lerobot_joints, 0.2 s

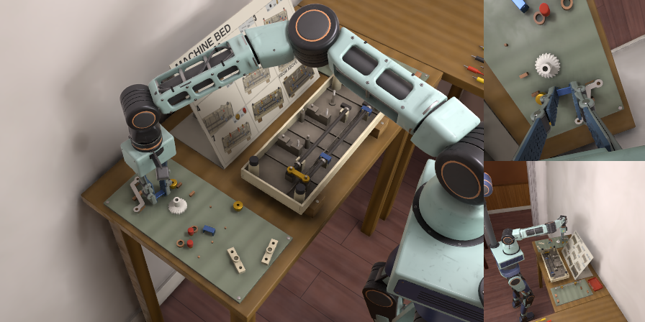R joints 26 79 67 74 -73 71 67, 634 72 27, 0 0 -100, 42 91 0, 24. Torso joints 441. Base. Camera 160 663 1093, 25 -56 -79, -92 -40 -1
{"j1.pos": 26.3, "j2.pos": 79.4, "j3.pos": 66.6, "j4.pos": 73.8, "j5.pos": -72.6, "j6.pos": 70.9, "j7.pos": 67.3, "grip.pos": 18, "t1.pos": 440.6, "forward.pos": 0.0, "left.pos": 0.0, "turn_left.pos": 0.0}

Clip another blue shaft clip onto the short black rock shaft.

{"j1.pos": 26.9, "j2.pos": 79.4, "j3.pos": 68.3, "j4.pos": 74.1, "j5.pos": -73.4, "j6.pos": 72.4, "j7.pos": 68.1, "grip.pos": 0, "t1.pos": 441.5, "forward.pos": -0.2, "left.pos": -0.2, "turn_left.pos": 0.0}
